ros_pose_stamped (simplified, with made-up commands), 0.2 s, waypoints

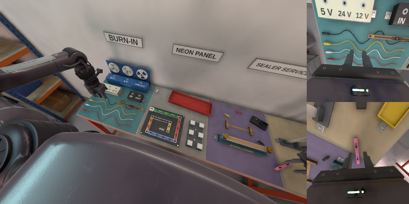R 369 -627 871, 0 0 -100, -81 -59 0, 32. L 375 477 924, 0 0 -100, 3 -100 0, 26. Base. Camera 120 24 1473, 51 19 -84, 35 -94 0
right_pose: {position: {x: 0.3687, y: -0.6266, z: 0.8713}, orientation: {x: -0.891, y: 0.454, z: 0.002, w: 0.001}}
right_gripper: {position: 0.0320}
left_pose: {position: {x: 0.3753, y: 0.4771, z: 0.9236}, orientation: {x: -1.000, y: -0.015, z: 0.000, w: 0.000}}
left_gripper: {position: 0.0260}
base: {forward: 0.0000, left: 0.0000, turn_left: 0.000}

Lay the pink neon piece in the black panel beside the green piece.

right_pose: {position: {x: 0.3682, y: -0.6260, z: 0.8668}, orientation: {x: -0.891, y: 0.453, z: 0.000, w: 0.000}}
left_pose: {position: {x: 0.3751, y: 0.4772, z: 0.9236}, orientation: {x: -1.000, y: -0.015, z: 0.000, w: 0.000}}
base: {forward: 0.0000, left: -0.0002, turn_left: 0.000}
